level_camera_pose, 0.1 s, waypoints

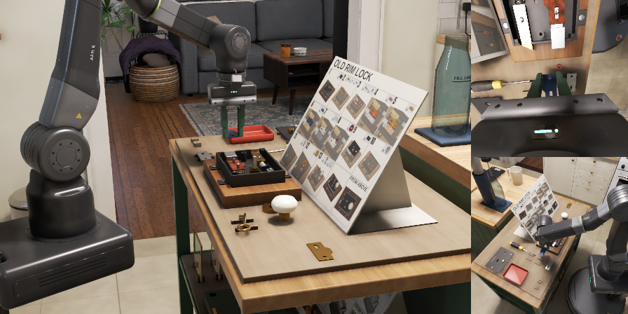R -17 445 1537, 0 100 -1, -98 0 -22, 28. Base. Camera 542, -1 31 95, 100 2 0
R496611634500600499402500478028 B500500500

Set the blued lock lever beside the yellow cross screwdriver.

R495621643500600500403500477022
